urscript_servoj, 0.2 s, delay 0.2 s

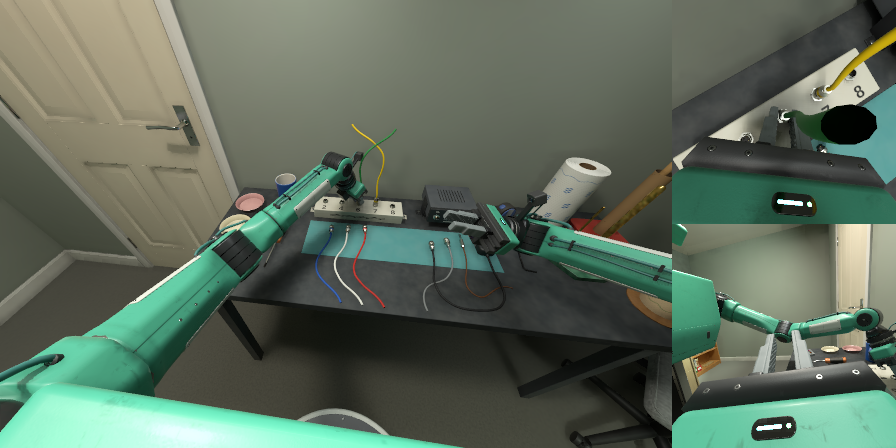R joints 82 61 -103 98 19 70 57, 528 -193 254, -17 95 28, 99 15 7, 22. L joints 61 6 -47 56 48 -71 -7, 820 13 61, 38 -34 -86, -66 -75 1, 17. Torso joints 562. Camera 137 9 597, 71 9 -70, 12 -99 0
servoj([1.4247, 1.0697, -1.8041, 1.7173, 0.3300, 1.2200, 0.9987]) # right
rq_move(203) # right
servoj([1.0720, 0.1014, -0.8206, 0.9784, 0.8306, -1.2458, -0.1257]) # left
rq_move(215) # left
set_torso([0.562])

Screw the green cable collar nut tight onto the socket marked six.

servoj([1.2051, 0.0179, -0.7719, 0.5875, 1.1612, -1.3470, -1.0213]) # left
rq_move(224) # left
